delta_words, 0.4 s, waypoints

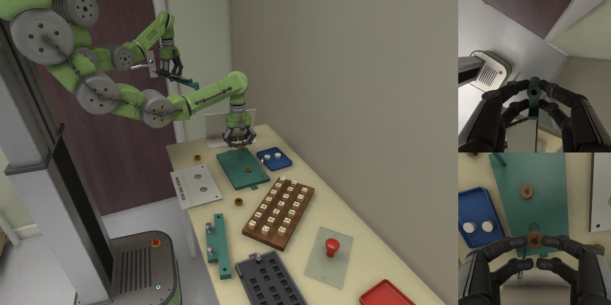R 13 635 980, 1 100 0, -98 1 -19, 19, tips 18 -17 130, 18 17 131, -18 10 127, -18 -10 127. L -300 505 1422, 0 100 0, 67 0 74, 11, tips 19 13 145, 18 -14 145, -18 -14 145, -18 13 146. Base. Camera 1514, -2 57 82, 100 4 0

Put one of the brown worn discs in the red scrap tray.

R right 10 up 30 near 70 tipaway 2 cw 7 tipleft 1 close 15t500505498i500492496m500500500r500499500 L up 2 away 1 tipaway 0 close 11t500472484i500543470m500546463r500455464 B500500500
